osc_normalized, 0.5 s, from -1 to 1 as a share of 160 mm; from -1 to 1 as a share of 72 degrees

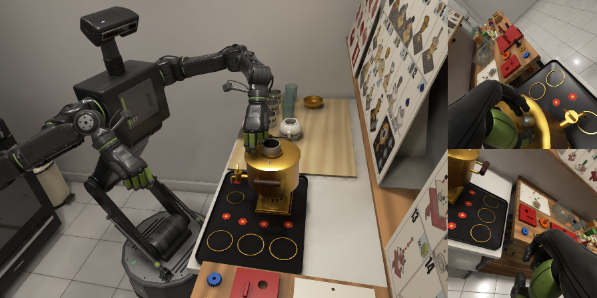R 392 -301 256, 0 0 -100, 100 0 0, 8, tips 17 31 106, 18 64 108, 7 43 74, -10 41 66, -22 39 60. L 569 20 241, 1 0 -100, -33 94 0, 26, tips 15 -26 125, 24 -67 125, 6 -68 125, -10 -41 62, -22 -39 57. Base. Camera 1024 -708 827, -51 65 -56, 83 55 -12

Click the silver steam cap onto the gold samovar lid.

[0.000, 0.000, 0.000, 0.000, 0.000, 0.000, 0.84, 0.000, 0.000, 0.000, 0.000, 0.000, 0.000, 0.000, 0.000, 0.000, 0.000, 0.000, 0.000, 0.000, 0.000, 0.000, -0.008, 0.005, 0.075, 0.000, 0.000, 0.000, 0.45, 0.000, 0.000, 0.000, 0.000, 0.000, 0.000, 0.000, 0.000, 0.000, 0.000, -0.001, 0.017, 0.003, 0.001, 0.015, 0.000, 0.000, 0.000]
